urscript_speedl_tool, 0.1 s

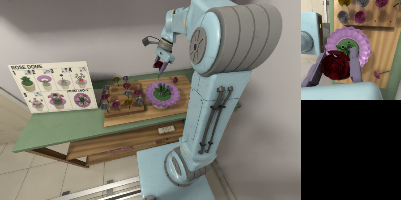R 26 300 470, -40 89 -20, -44 1 90, 50. Camera 1369, 0 77 64, 100 0 0

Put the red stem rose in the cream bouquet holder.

speedl(in_tool([-0.056, -0.025, 0.047, 0.06, 0.02, -0.08]), a=5)
rq_move(110)
